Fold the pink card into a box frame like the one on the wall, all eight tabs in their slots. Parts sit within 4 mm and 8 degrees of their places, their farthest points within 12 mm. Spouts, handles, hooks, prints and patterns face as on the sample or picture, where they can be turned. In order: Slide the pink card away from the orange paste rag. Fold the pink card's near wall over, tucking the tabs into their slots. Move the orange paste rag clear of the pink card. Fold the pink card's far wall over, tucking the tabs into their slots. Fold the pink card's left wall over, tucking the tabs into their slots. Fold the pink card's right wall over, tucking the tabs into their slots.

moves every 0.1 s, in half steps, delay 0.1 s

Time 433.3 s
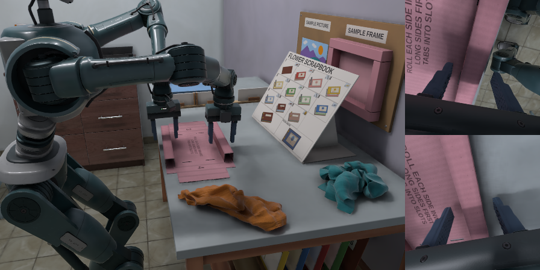C524 R515618504495600499598505517068e491539439 L465619514500600500402500482066e452519573

R505486472501452499500 L493486548499546499500
R502494458501442499500 L490494568500558497500e462492563
R493494449501440499500 L493496579500560497500e454492566
R476496452501442499500 L503496583501560499500e449506573
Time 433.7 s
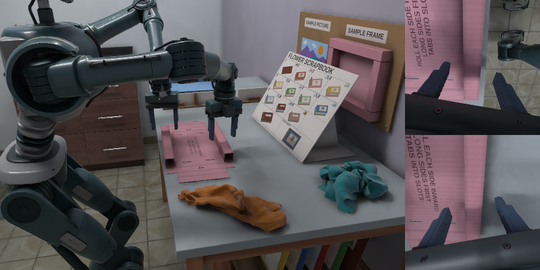C524 R515613498496600499589504546069e491536433 L464614523501600499401501510069e446516583

R458498463501442499500 L513496585501560499500e445530581
R446500476500442500500 L527498579500560500500e449534571
R439502483500440500500 L540498577500560500500e459524549
R440508487500440500500 L548500571500560497500e466532542
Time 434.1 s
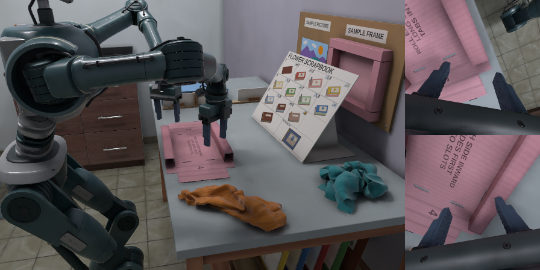C524 R507613490498600498560503580069e490534422 L466613540501600497415503553069e434520600

R447514489501442499500 L550504567500560497500e474538533
R460524492503442500500 L548516560500562497500e486534520
R474534495501442501500 L541526547500560497500
R489536497500442500500e503514506 L525538529501560499500
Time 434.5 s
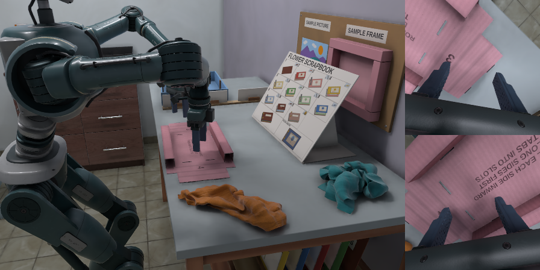C524 R496615488499600499519501598069e489535418 L477614555502600495447505585069e428527607

R496536502501446499500e503510508 L509544511501556499500
R499532501501466499500e503516506 L501540501499536499500
R500530500e503518506 L500532500
R500524500 L501524499
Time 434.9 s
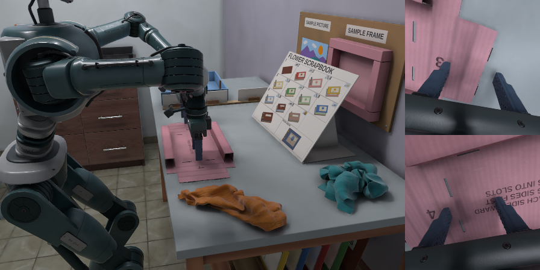C524 R494623488500600499483501598069e490538419 L480622559501600494482506598069e430532607

R501516499 L500516500
R501518499
L500506500500500500500
hold
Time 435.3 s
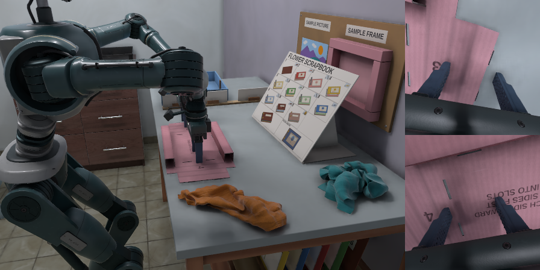C524 R494624488501600499482501598069e490539420 L480625559501600494482506598069e431534607

hold
R500520497 L504506479499502501500
R498522496 L506504462499504501500
L505502463497504500500
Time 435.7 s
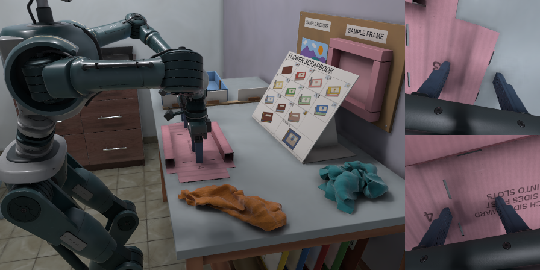C524 R494624488501600499482501598069e490539420 L480625558501600496483505598070e432534606

L502498483
L503486491
L501478493
L501496499
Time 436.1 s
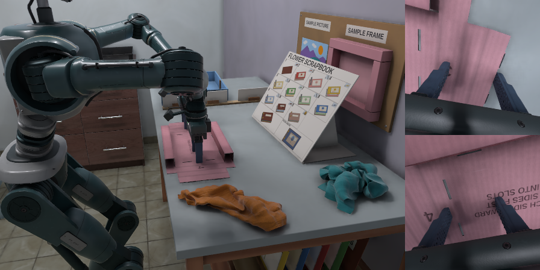C524 R494624488501600499482501598069e490539420 L481624554500600496485504599070e434533604

L500516506
L501516499
L503504491
L503492491497500500500
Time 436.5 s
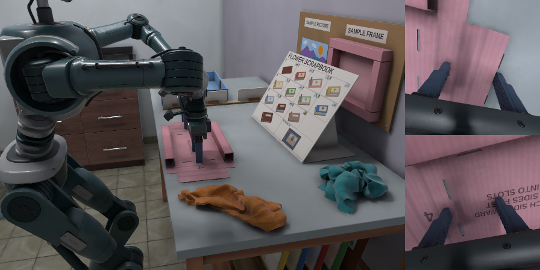C524 R494624488501600499482501598069e490539420 L480625554501600495485505599070e434534605

L503484491493500499500
L504476487489500497500
L504472482487500499500
L505474472487502499500
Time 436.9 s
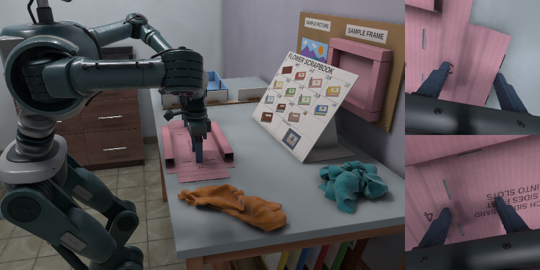C524 R494624488501600499482501598069e490539420 L481622554501600492484509598070e432533606

L506480464
R499524499 L505490472493500499500
hold
hold
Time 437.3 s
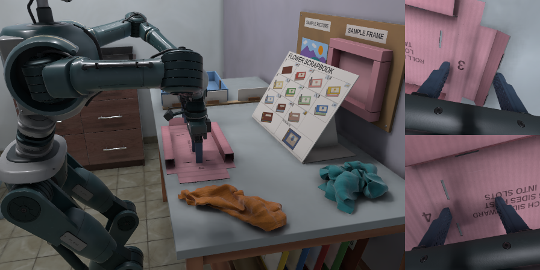C524 R494624487501600499482501598070e490539420 L481618549502599487485513598069e432532606

hold
L501506496497500500460
R499526499 L503510497494500500460
L503516503497500500460
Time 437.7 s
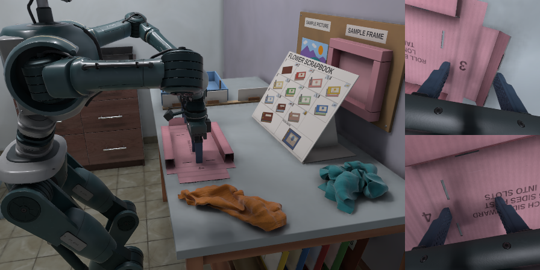C524 R494624487501600499482501598070e490539420 L481618549502599486485515598069e432533606

L500520511501500501460
L499522521511500503461
L498520526520500502500
L500510520520500502500
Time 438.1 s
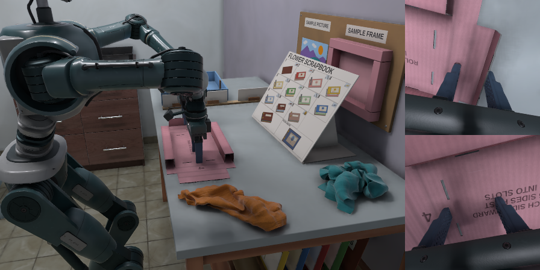C524 R494624487501600499482501598070e490539420 L481622551502599488485512598034e432534606

L500504511516500504475
L500502506509500503500
hold
hold
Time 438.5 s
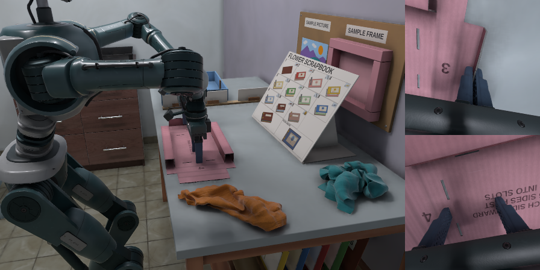C524 R494624487501600499482501598070e490539420 L480623555500600499485501599001e435533603

L503498500507500501500
L503486491534500505500e548466444
L504472482560498510500
L506466467560498510500
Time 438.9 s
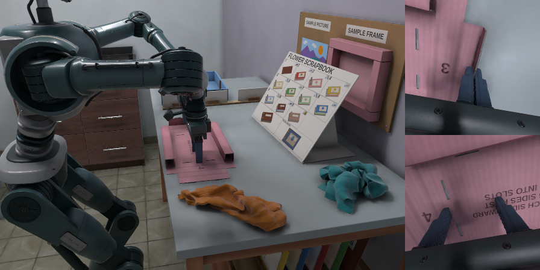C524 R494624488501600499482501598070e490539419 L480622554498599510485490598001e439530599

L507472455545500507500
R499526499 L510488449537500505500
L507500452534500505500
L504504473527500504500
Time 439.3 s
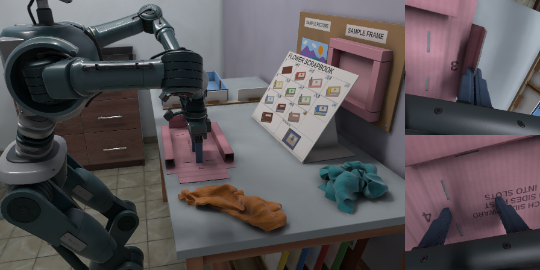C524 R494624488501600499482501598070e490540420 L482616547492587548487451586001e454525574

L500502497518500501500
L496504521513500501500
L495512537510500501500
L495522537516500501500
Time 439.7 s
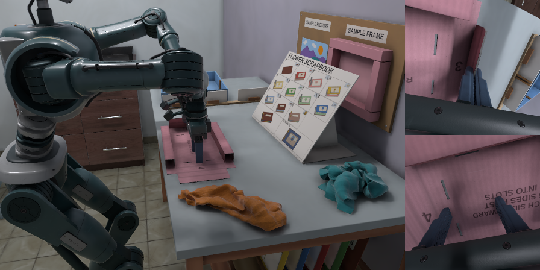C524 R494624488501600499482501598070e490540420 L482616546490578562488437577001e458528564

L496528530523500502500
L499524516520500502500
L500514503510500501500
L504482487496500499500
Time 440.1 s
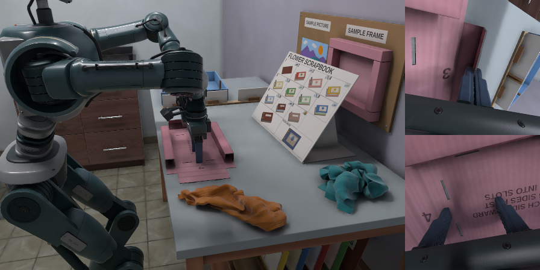C524 R494624488501600499482501598070e490540420 L481620552488568572490427567001e460532561

L505456472486500498500
L507448457482500496500
L509456450482500496500
L509470453486500498500e496476493
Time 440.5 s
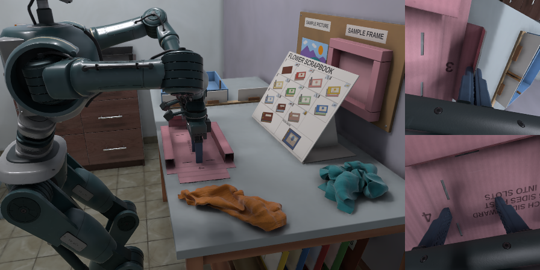C524 R494624488501600499481501598070e490540420 L482613547489573567489432573001e458527562

L508482469491500497500
L503494497494500497500
L499504521494500497500
R500526497499502501500 L498514531496502499500
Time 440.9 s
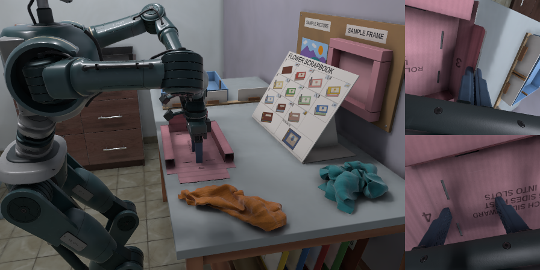C524 R494624488501600500481500598070e490539419 L483609541490579560488439578001e458524563

L498520531499502499540
L500516520499500499540
L502508507499500499536
hold
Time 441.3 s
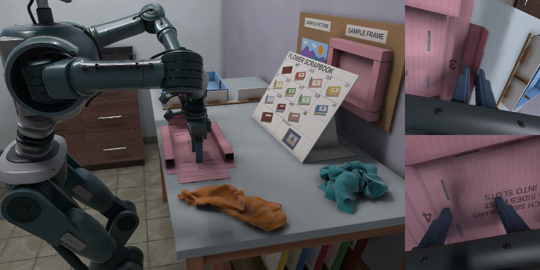C524 R494624488501600499481501598070e490539420 L482612546491581558488441580015e456524568

L503502500
hold
L503506500497500500528
L503524503473500496500
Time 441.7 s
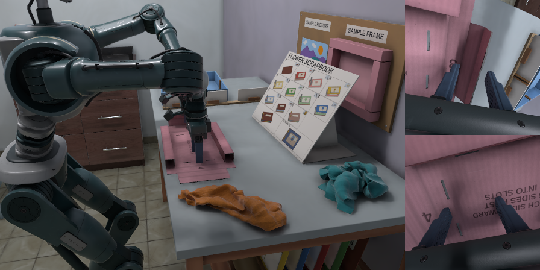C524 R494624488501600499481501598069e490539420 L482612546491581558487441580042e456524568

L503542506446500493500
L503544500439500492500
L504536490445500491500
L507528484447500491500e452528576
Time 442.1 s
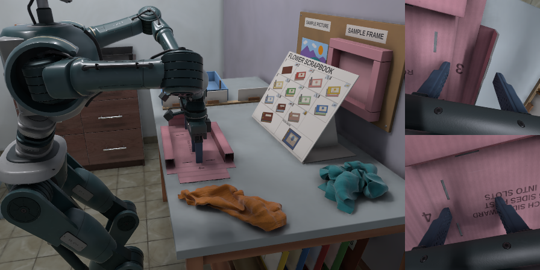C524 R494624488501600499481501598069e490539420 L482618547495593535485464592069e449527584

L505522483449502493500e451530569
L505508480449502493500e448536566
L504498479450500494500e448532558
L505488480453500494500
